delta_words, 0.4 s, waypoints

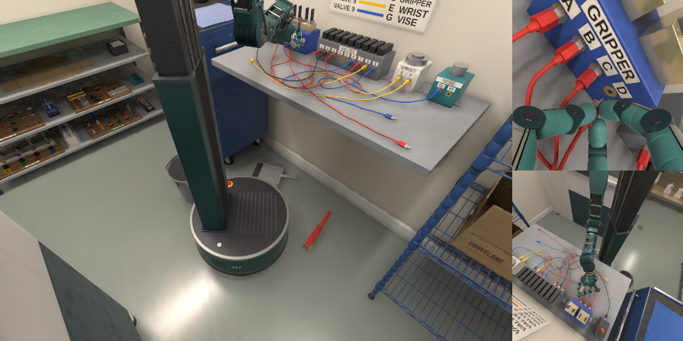R 168 454 1231, 59 65 48, 80 -38 -47, 5, tips 0 -10 148, 9 5 152, -10 6 150. Base. Camera 1391, -2 72 69, 100 3 0

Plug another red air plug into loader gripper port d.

R right 7 away 5 tipaway 1 cw 5 tipright 1 open 6t500520487i500500501m529484475 B500500500
